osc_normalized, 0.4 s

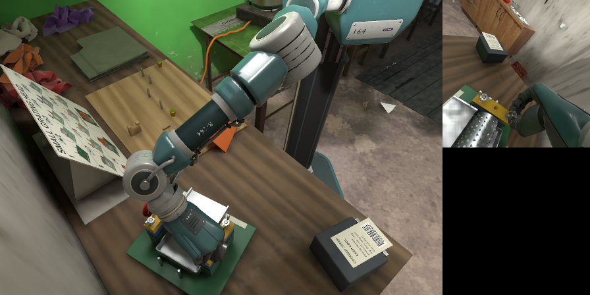R 587 -462 935, 5 -1 -100, 59 81 2, 7, tips 16 34 124, 23 55 126, 6 57 125, -10 43 56, -22 42 51. Base. Camera 837 -440 1556, -64 4 -77, 8 100 -2

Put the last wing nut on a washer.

[-0.001, 0.002, -0.039, 0.000, 0.000, 0.000, 1.00, 0.000, 0.000, 0.000, 0.000, 0.000, 0.000, 0.000, 0.000, 0.000, 0.000, 0.000, 0.000, 0.000, 0.000, 0.000, 0.000, 0.000, 0.000]
